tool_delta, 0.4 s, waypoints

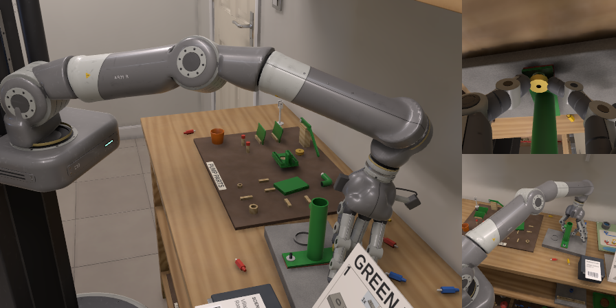R 222 612 791, -28 96 4, -7 3 -100, 19, tips 0 -23 175, 30 111 167, 0 20 178, -30 111 168. Camera 675, 0 46 89, 100 0 0

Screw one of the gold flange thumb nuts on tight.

R498502501522502569505t500497500i500505497m500502500r500503498
